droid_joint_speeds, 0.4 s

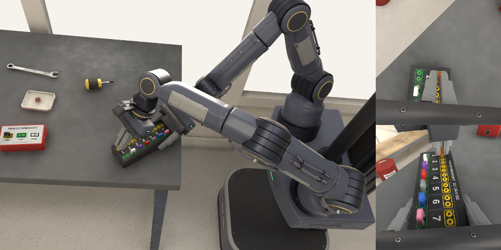R joints -31 40 -17 105 140 21 21, 595 28 18, 70 54 -47, 61 -79 0, 70. L joints -17 59 18 46 118 -78 74, 690 84 54, 39 31 -87, 61 -79 0, 5. Torso joints 372. Camera 599 616 914, -10 -58 -81, -99 0 12

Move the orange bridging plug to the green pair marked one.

[0.00, 0.00, 0.00, 0.00, 0.00, 0.00, 0.00, 0.45, -0.01, -0.01, 0.01, -0.04, 0.01, -0.04, -0.03, 1.00, 0.000]
